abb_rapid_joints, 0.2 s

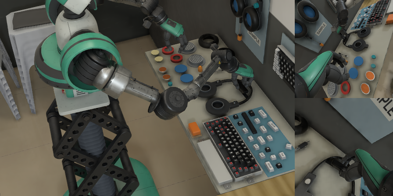R joints 53 21 -56 72 27 -62 41, 625 -96 28, 0 0 -100, 100 5 0, 17, tips 15 31 124, 23 63 126, 6 63 125, -10 42 56, -22 42 51. L joints 46 60 -54 129 52 -65 28, 415 123 132, 0 1 -100, -82 57 0, 26, tips 15 -26 125, 24 -68 125, 6 -67 125, -10 -40 66, -21 -40 59. Torso joints 327. Base. Camera -58 -1369 1249, 16 73 -66, 95 -29 -9
T_ROB_R: MoveAbsJ [52.7,21.1,-56.2,71.7,26.8,-62.3,41.0], vmax, fine, tool0;
T_ROB_R: g_MoveTo 16.8;
T_ROB_R: Set_thumb [14.8,31.0,124.0];
T_ROB_R: Set_index [23.4,62.7,125.5];
T_ROB_R: Set_middle [6.4,62.8,125.0];
T_ROB_R: Set_ring [-10.4,42.5,56.1];
T_ROB_R: Set_little [-22.0,41.7,51.4];
T_ROB_L: MoveAbsJ [46.2,60.1,-54.1,129.0,52.3,-65.3,27.9], vmax, fine, tool0;
T_ROB_L: g_MoveTo 26.3;
T_ROB_L: Set_thumb [15.1,-26.1,124.6];
T_ROB_L: Set_index [23.6,-67.6,125.4];
T_ROB_L: Set_middle [6.0,-67.2,125.3];
T_ROB_L: Set_ring [-9.7,-40.1,66.3];
T_ROB_L: Set_little [-21.5,-39.5,59.2];
Set_torso [327.1];
Set_base [0.0,0.0,0.0];

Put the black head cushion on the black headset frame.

T_ROB_R: MoveAbsJ [52.4,20.9,-56.3,71.1,26.5,-61.7,41.1], vmax, fine, tool0;
T_ROB_R: g_MoveTo 1.5;
T_ROB_R: Set_thumb [17.1,47.1,118.8];
T_ROB_R: Set_index [22.9,53.9,122.3];
T_ROB_R: Set_middle [6.0,54.8,121.8];
T_ROB_R: Set_ring [-10.6,42.7,55.8];
T_ROB_R: Set_little [-21.3,40.8,52.1];
T_ROB_L: MoveAbsJ [46.2,60.0,-54.1,128.9,52.4,-65.3,27.8], vmax, fine, tool0;
T_ROB_L: Set_thumb [15.3,-26.1,124.6];
T_ROB_L: Set_index [23.7,-67.4,125.0];
T_ROB_L: Set_middle [6.0,-67.3,125.4];
T_ROB_L: Set_ring [-9.7,-40.8,65.9];
T_ROB_L: Set_little [-21.3,-39.6,59.1];
